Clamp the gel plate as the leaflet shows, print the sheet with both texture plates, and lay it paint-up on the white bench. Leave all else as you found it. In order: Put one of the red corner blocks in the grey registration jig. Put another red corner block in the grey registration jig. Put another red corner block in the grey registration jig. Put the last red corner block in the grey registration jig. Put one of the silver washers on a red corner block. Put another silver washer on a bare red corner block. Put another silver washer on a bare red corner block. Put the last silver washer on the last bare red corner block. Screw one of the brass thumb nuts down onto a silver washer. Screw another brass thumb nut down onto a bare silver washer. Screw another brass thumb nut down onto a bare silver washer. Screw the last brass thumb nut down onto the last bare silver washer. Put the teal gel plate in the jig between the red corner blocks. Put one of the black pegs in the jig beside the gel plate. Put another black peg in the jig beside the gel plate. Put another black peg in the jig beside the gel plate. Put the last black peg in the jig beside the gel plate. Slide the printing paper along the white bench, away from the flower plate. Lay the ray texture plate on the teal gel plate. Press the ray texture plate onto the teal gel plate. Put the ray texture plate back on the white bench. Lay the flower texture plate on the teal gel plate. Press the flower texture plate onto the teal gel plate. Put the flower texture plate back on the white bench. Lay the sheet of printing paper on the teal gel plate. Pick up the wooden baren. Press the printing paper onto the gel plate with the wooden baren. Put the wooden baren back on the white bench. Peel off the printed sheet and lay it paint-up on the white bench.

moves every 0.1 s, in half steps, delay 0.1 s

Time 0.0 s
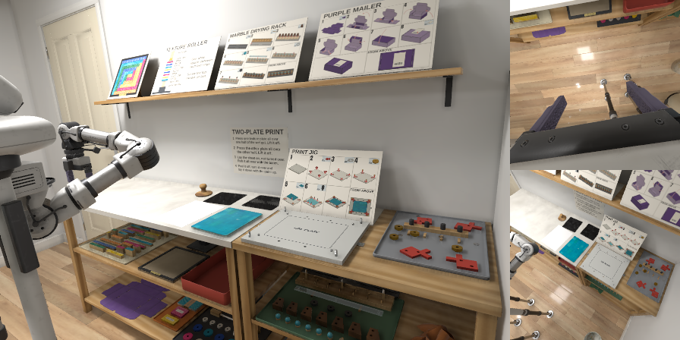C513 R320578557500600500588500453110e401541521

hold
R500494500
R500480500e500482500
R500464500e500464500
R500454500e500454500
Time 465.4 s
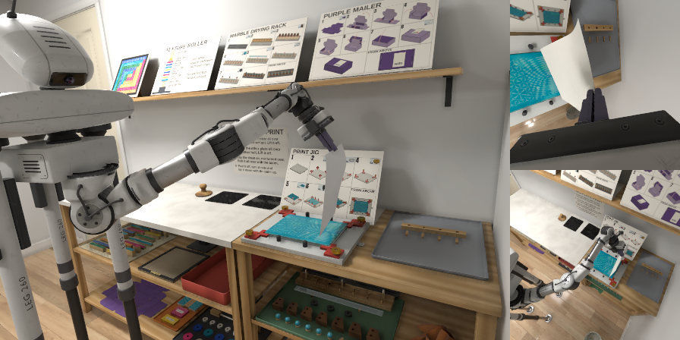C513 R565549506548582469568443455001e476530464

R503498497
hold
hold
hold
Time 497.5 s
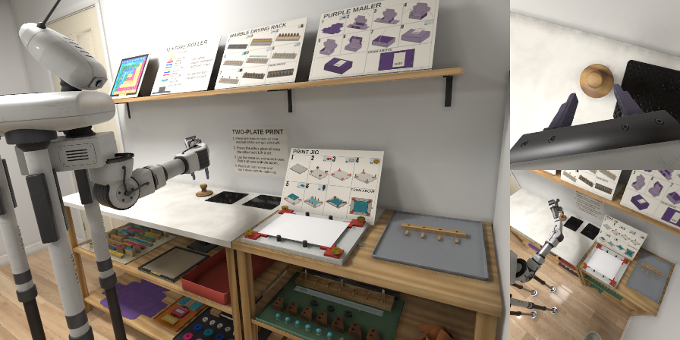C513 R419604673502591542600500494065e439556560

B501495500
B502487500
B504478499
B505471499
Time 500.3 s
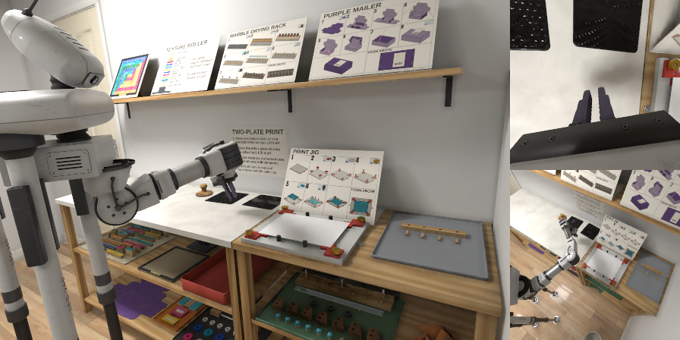C513 R472611593535593506589469466013e475546503

R570510408482516487500e522484457
R570510411482518487500e519488459
R570510411482518487500e518490461
R570508411482518487500e516490459
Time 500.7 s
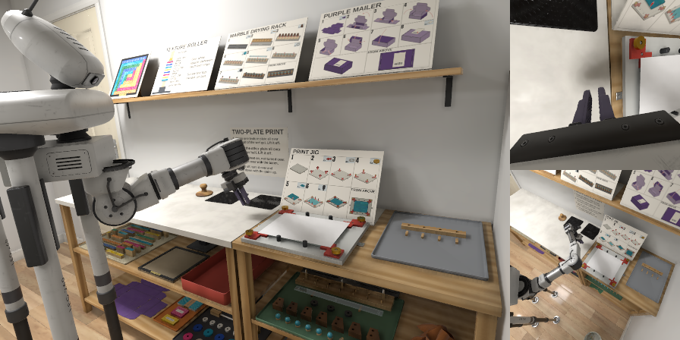C513 R487613574544589489580456460013e480543494

R569508410482518487500e515490461
R569510410482518487500e514492462
R569510410483516485500e514494462
R564508417485516487500e511494465
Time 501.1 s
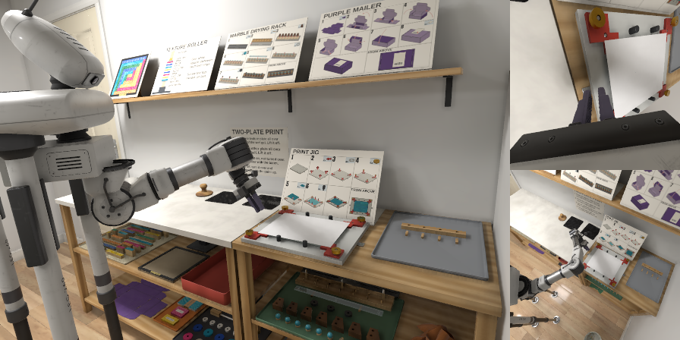C513 R504615552551581470568441457013e483541485

R539504449490510493500
R513502482
R500500500
hold
hold
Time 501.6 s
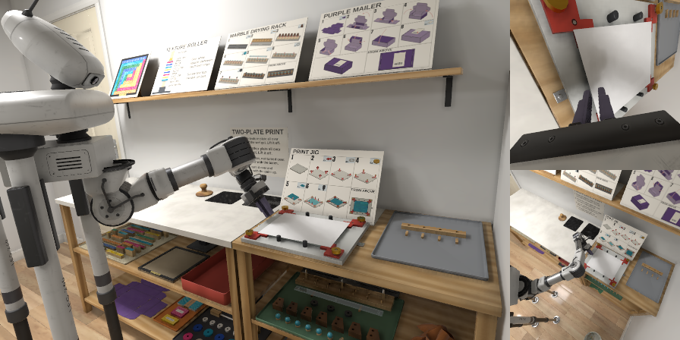C513 R507616548551579466566439456013e484541482

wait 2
R500500500
R501502499
R504512496
R506524492499500499500
R506526492
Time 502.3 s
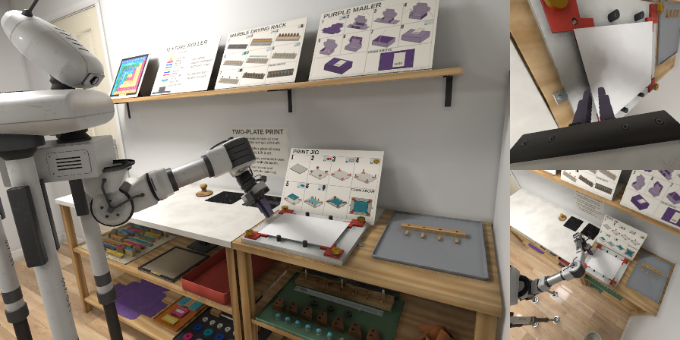C513 R508619547552579466566438457013e484542482

R507522493
R509518495
R509514495
R509508495
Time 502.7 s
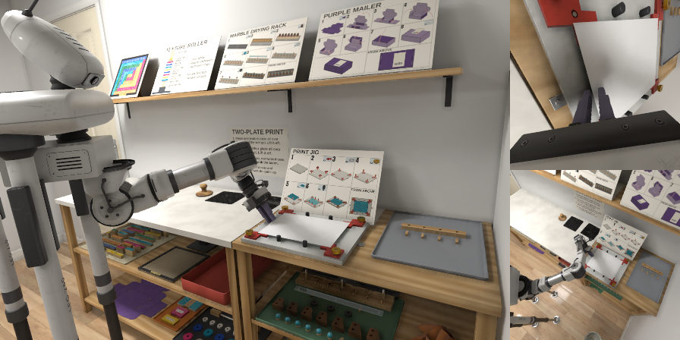C513 R509622546552579466566438457013e485544481

R509504495
R507504496500500500487
hold
hold
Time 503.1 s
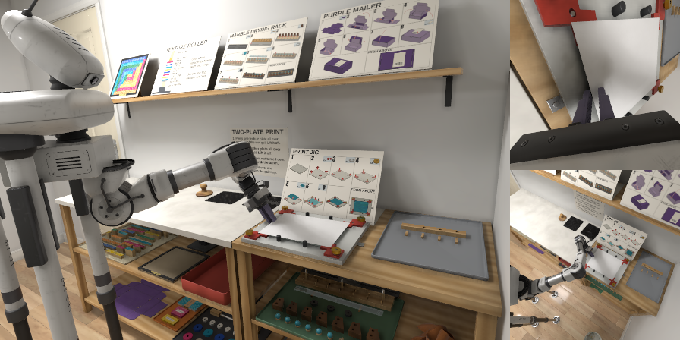C513 R510623545552579466566438457005e485545481

hold
hold
hold
hold
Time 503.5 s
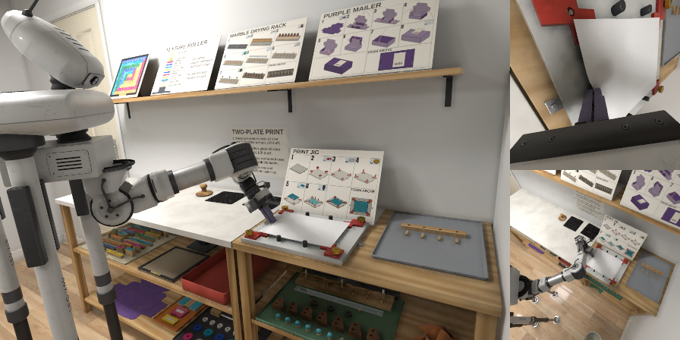C513 R510623545552579466566438457001e485545481

hold
R501476499495500491500e493482513
R504452496489500483500e487466518
R513438490493500490500e490460498
